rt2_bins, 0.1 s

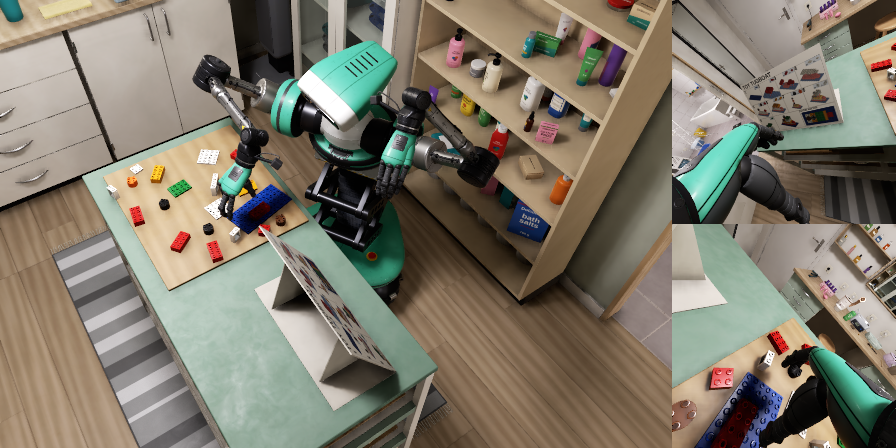R 550 -133 85, -2 -2 -100, 97 -23 -2, 92, tips 15 -10 124, 24 97 126, 7 97 125, -10 40 64, -22 40 56. L 426 281 281, 1 0 -100, -100 0 -1, 96, tips 15 12 123, 21 -106 124, 4 -106 125, -13 -107 122, -28 -104 102. Base. Camera 1468 599 1412, -57 -26 -78, -43 90 1

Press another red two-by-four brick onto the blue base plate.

0 144 116 128 128 128 136 18 128 129 128 128 128 128 128 128 128 128 128 129 128 128 129 128 128 128 128 128 128 0 128 128 128 128 128 128 128 128 128 128 128 128 128 128 128 128 128 128
